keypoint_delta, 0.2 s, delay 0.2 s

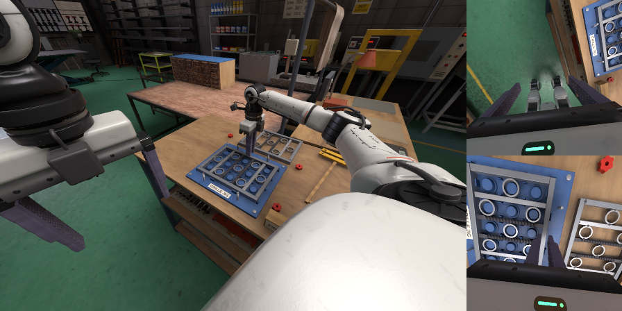R 78 437 567, 0 100 0, 57 0 82, 18. L -190 252 149, 0 100 0, 73 0 68, 128. Base. Head -43 39. Camera 1344, 0 63 78, 100 0 0

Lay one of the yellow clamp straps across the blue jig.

R572466499494501493507501508 L500500500
